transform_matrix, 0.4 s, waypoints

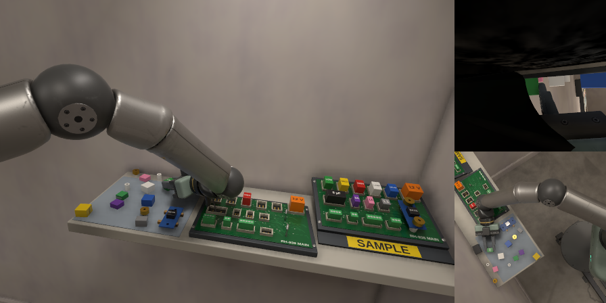R 643 129 24, -18 92 -36, -98 -19 0, 27. Base. Camera 323 -486 401, 61 70 -37, 77 -63 6
matrix: 0.066 -0.981 -0.181 0.643 -0.354 -0.193 0.915 0.129 -0.933 0.003 -0.360 0.024; gripper: 0.027
base: 0.000 0.000 0.000

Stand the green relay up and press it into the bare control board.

matrix: 0.073 -0.981 -0.179 0.643 -0.370 -0.193 0.909 0.129 -0.926 -0.001 -0.377 0.028; gripper: 0.037
